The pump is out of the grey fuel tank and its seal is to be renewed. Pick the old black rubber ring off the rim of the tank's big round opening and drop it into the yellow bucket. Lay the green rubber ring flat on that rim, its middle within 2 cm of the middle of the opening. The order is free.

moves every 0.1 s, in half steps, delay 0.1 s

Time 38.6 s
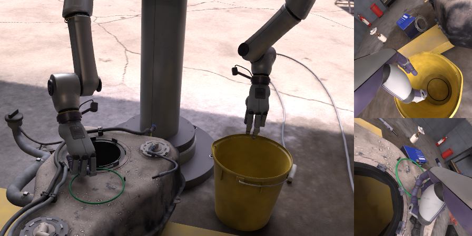C529 R440667472488599489557498418000t517541614i523555614m506533587r489529576 L570668550501599510507490599054t526486637i524427638m505406638r489470588

R500476500t501509494i500493494m500499497r500500498
R500484500
R500494500t501510494i499492494m500499497r500500497
hold
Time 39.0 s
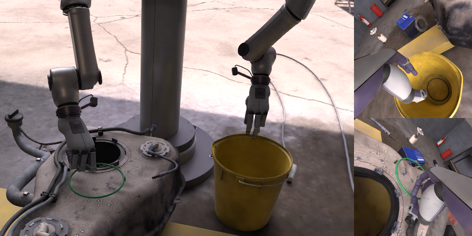C529 R440664472487599489557498418000t517542614i523555614m506532583r489529573 L570668550501599510507490599054t526486637i524427638m506406638r489470588

Rt501511493i499491493m500500497r500500497
R499498502t501512492m500500497 L500498500
R498480512 L494484503
R497458526500498500500 L486464508
R494446547 L479444513
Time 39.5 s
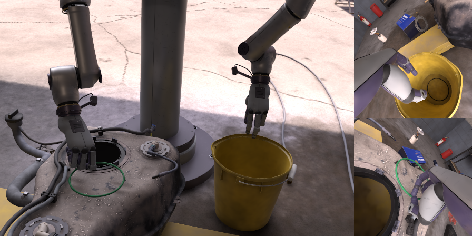C529 R440661474487599488557498418000t517542613i523555614m506532580r489529572 L569666551501599510507490599054t526486637i524427638m505406638r489470588

R493450567503500502500 L473430515
R490470579509502505500 L472428517
R489492585511502509500 L473432515
R490504588513500510500i499490493m500500499r500499499 L479444513
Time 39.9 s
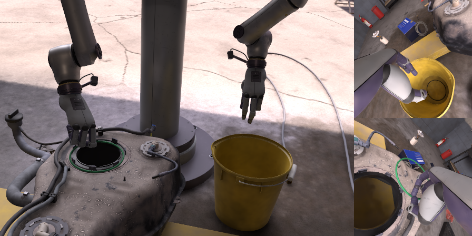C529 R438652488485598491557501418000t517542613i523555614m505532580r489529572 L564651554501599510507490599054t526486637i524427638m505406638r489470588

R490506588513500510500 L483456511
R491504575511502509500 L489474508
R493506562510502508500
R496502537
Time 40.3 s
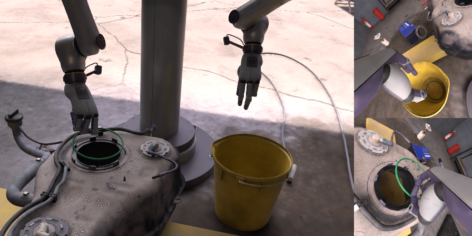C529 R435653506478598499556511418000t517542614i523555614m505532579r489528571 L561643556501599510507490599054t526486637i524427638m506406638r489470588

hold
hold
hold
R502520501503500499500
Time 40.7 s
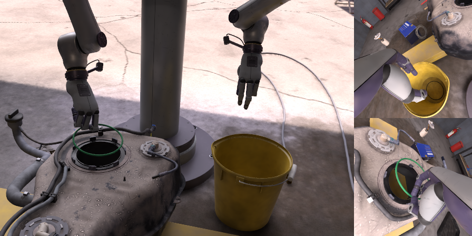C529 R435654509477597500556513418000t517542614i523555614m506532579r489528571 L561643556501599510507490599054t526486637i524427638m506406638r489470588

R503538502504500497500
R502546501
R502546501
R501540503
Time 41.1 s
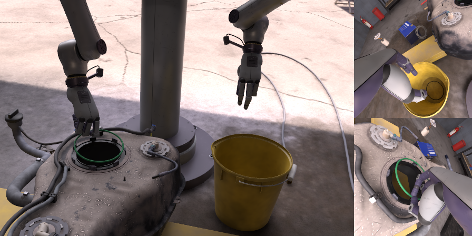C529 R435661509478598502556514418000t517542614i523555614m506532579r489528571 L561643556501599510507490599054t526486637i524427638m505406638r489470588

R498530503
R497516501
hold
hold
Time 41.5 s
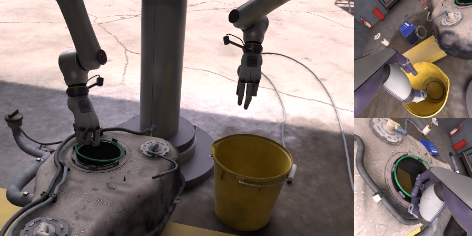C529 R435667510478598502556514418000t516542614i523554614m506532579r489528571 L561643556501599510507490599054t526486637i524427638m505406638r489470588

Ri499492494
Rt504509494i500495496m500500501
Rt504506496i500497498m500500503r500501501
R499500502t503504497i500499499m500501506r500501504
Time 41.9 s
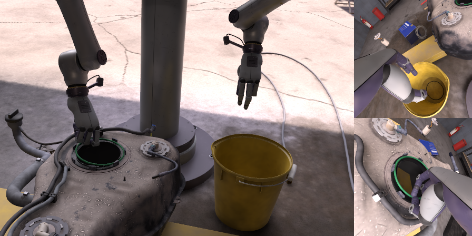C529 R435667510478598502556514418000t516542613i523554613m505532579r489528571 L561643556501599510507490599054t526486637i524427638m505406638r489470588

R498498503m500501507r500501507
R496500503m500501507r500501507
R496502503
R496502503t501505497i500495497r500500502
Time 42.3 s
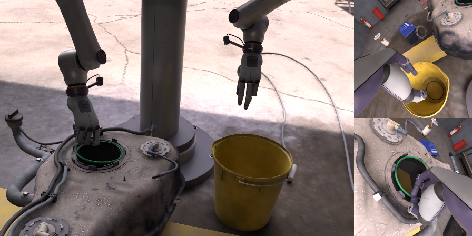C529 R435667510478598502556514418000t517542613i523556615m506533587r489529578 L561643556501599510507490599054t526486637i524427638m506406638r489470588

R496502503t500504498i499495497
Rm500500499r500500499
R499502502t501505498i500495497m500500498r500500498
R499502502t501506497i500495496
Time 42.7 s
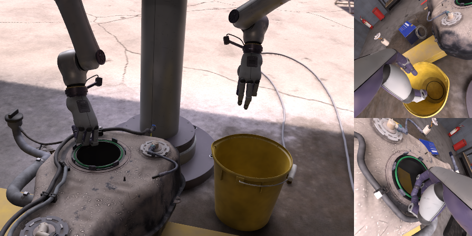C529 R434667510478598502556514418000t517543612i523554614m506533588r489529578 L561643556501599510507490599054t526486637i524427638m505406638r489470588

R498502503t501507497i500494496m500500498r500500498
R499504502t501507496m500499498r500500498
R500506500t501506497i500495496m500499495r500500495
R500506500t500501499i500500499m500499495
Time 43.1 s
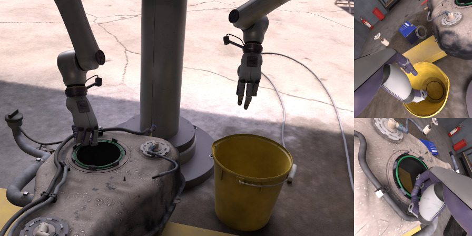C529 R434668511478598502556514418000t517544612i523554613m505533586r489529576 L561643556501599510507490599054t526486637i524427638m506406638r489470588

Rt500500499
Ri500501500m500500502r500500501
Rm500501504r500500504
Rm500501505
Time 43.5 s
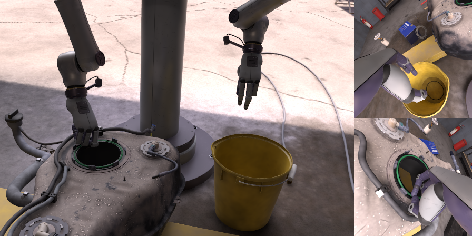C529 R434668511478598502556514418000t517543612i523555613m506532584r489529574 L561643556501599510507490599054t526486637i524427638m506406638r489470588

Rt500498500i500503500m500501506r500500506
Rt500493503i501510501m500502509r500501508
Rt499492500i501514501m500503510r500502510
Rt500492501i501513501m500503509r500502509
